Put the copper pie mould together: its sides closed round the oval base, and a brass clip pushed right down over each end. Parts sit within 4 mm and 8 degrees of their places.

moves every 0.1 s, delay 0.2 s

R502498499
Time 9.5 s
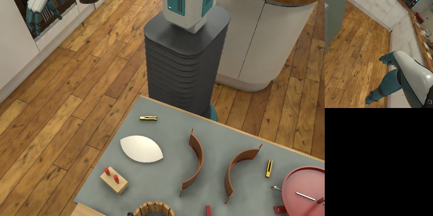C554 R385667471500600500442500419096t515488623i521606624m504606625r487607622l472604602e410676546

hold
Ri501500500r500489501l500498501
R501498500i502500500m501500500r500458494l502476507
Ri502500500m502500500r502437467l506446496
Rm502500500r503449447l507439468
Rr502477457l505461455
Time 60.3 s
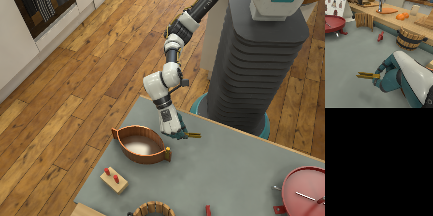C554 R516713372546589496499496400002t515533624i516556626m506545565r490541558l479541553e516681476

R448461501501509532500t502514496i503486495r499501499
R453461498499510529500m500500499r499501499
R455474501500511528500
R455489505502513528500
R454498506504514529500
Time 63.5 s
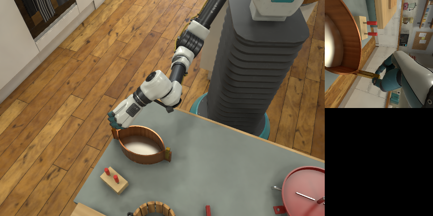C554 R455700377432568525466501406002t516533625i516556626m506544565r490542558l478541553e527681458

hold
hold
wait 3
R500509502
R500521502
R501527502
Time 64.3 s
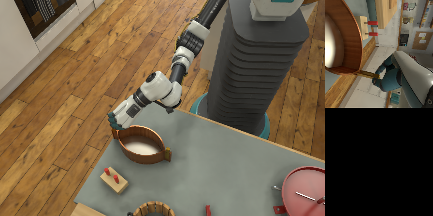C554 R455701377432568525466501406002t516533625i516556626m506544565r490542558l478541553e527681458

R501522501
R501512501
hold
hold
Rt499505498i501495498
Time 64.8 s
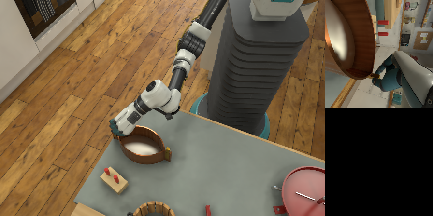C554 R454711377432568525466501406002t516533625i516556626m506544565r490542558l478541553e529683459

Rt500502500i500498500
Rt500499500i500501500
Rt500497500i499503500
Rt500495500i499505500
Rt500495500i499507500m500499503r500500502l500500502
Rt500499500m500499505r500500504
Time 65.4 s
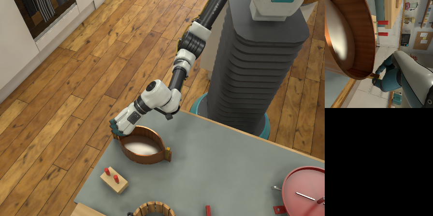C554 R455711377432569525466501406005t516532625i516558626m506544565r490542558l478541553e529683459

Ri500502500m500500504l501499505
R502495501t499497500i500505500m500501504r500500503
R507482499t499485500i500516500m500501503r500500502l501499504
R514465498t500482500i500518500m500500502r500500502l500500502
R522447504500501500500i500513499m500500502r500500502
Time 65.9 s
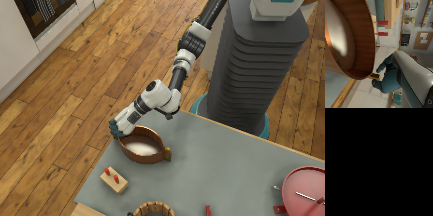C554 R455711377432569525466501406011t516528625i515565626m506544570r490542562l479540557e529683459

R527439514500502500500m500499502l500500501
R525444520500501500500t500498500r500499501
R520456520501499500500r500499501
R512475513
hold
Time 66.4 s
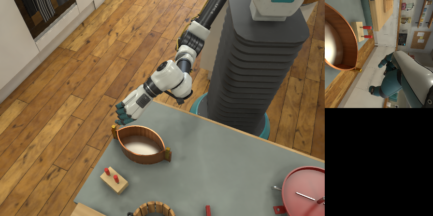C554 R466686381432568525465500406038t515510625i515583625m506543574r490541565l478539560e526683461

hold
hold
R501498501
hold
hold
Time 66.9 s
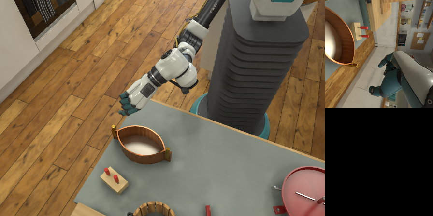C554 R467682383432568526466501406038t515510625i515583625m506543574r490541566l478539560e526682462

hold
hold
hold
hold
hold
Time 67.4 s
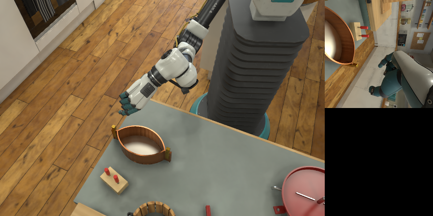C554 R467682383432568526466501406038t515510625i515583625m506543574r490541566l478539560e526682462

hold
hold
